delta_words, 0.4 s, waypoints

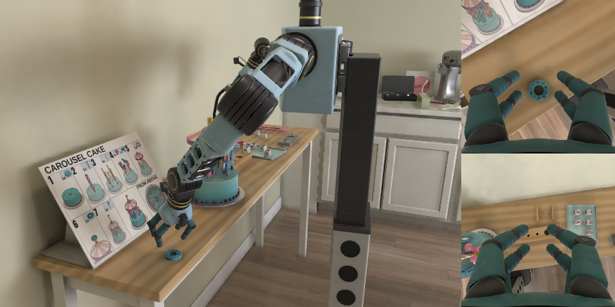R 33 289 1810, -43 87 26, 52 0 86, 27, tips 19 -22 131, 19 21 131, -19 22 131, -19 -22 131. L -171 559 1067, -26 89 38, 82 0 57, 56, tips 19 36 131, 19 -36 131, -19 -36 131, -19 36 131. Base. Camera 1483, 0 29 96, 100 0 0

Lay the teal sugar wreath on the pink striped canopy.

R right 0 close 1i500500500m500500500r500500500 L right 2 down 40 away 4 cw 7 open 1t500500500i500500500m500500500r500500500
